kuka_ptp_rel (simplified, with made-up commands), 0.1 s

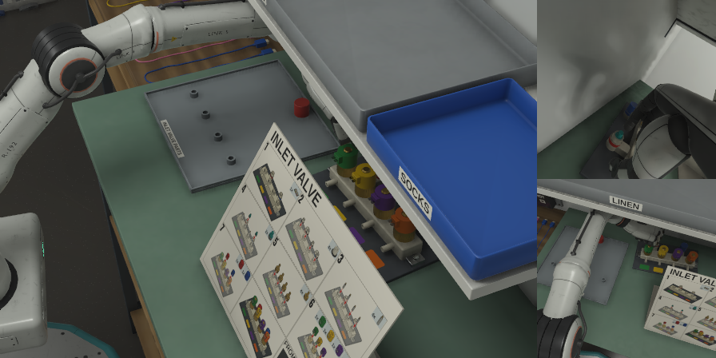R joints -17 43 59 -78 86 76, 835 41 81, 21 -17 -96, 37 -90 24, 34, tips 21 28 176, 22 105 178, 9 62 105, -14 57 94, -31 55 84. Torso joints 320. Base. Camera 407 -1131 1130, 14 72 -68, 98 -22 -3

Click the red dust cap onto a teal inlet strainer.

PTP_REL {A1 -1.84, A2 -1.79, A3 3.10, A4 -0.02, A5 -0.76, A6 1.81}
GRIP(35.3)
